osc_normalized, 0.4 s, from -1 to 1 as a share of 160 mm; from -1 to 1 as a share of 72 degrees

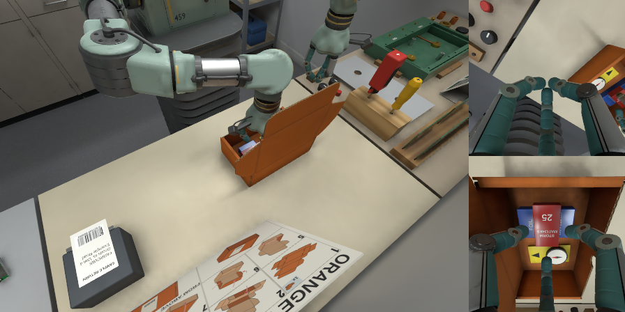R 528 -33 72, 0 0 -100, -87 50 0, 59, tips 0 -38 146, 33 19 146, -33 19 147. L 463 221 155, 0 0 -100, 94 -33 0, 6, tips 0 11 146, 9 -5 147, -9 -5 147. Base. Camera 800 -301 578, -46 30 -84, 55 84 1

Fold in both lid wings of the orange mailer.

[-0.021, -0.244, 0.260, 0.024, -0.014, 0.234, 0.32, 0.000, 0.029, -0.001, -0.030, -0.022, -0.003, 0.035, -0.022, -0.004, 0.141, -0.141, 0.316, 0.003, -0.014, -0.111, 1.00, 0.000, -0.024, 0.000, -0.021, 0.012, 0.002, 0.021, 0.012, 0.002, 0.000, 0.000, 0.000]
